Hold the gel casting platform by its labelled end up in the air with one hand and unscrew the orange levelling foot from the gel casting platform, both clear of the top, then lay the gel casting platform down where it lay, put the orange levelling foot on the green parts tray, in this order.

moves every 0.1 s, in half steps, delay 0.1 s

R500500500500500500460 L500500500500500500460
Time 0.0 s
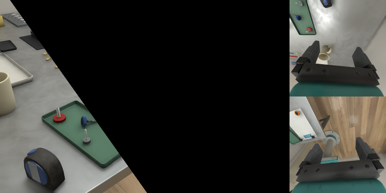C532 R555532440500600499579500562094 L424549345500600500421500438094

R494508490503504507460 L513506505500508500460
R485522476506510520460 L534514512498518500460
R479536460509518531460 L555520519498530500460
R471544448509524539465 L572526525498538500500
R468548443506528545500 L581530529498542500500
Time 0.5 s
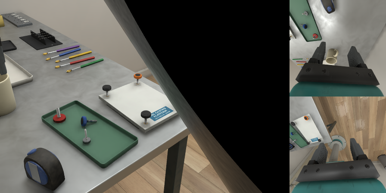C532 R551540432480598507584514552057 L435553349500600498410500456055

R468548443504530546500 L583532530500544498500
R469548441502532546500 L583532530500546498500
R469548439500532545500 L581532529498546500500
R469548439498532545500 L581532529498544500500
R471548440495534546500 L583530530500544498500
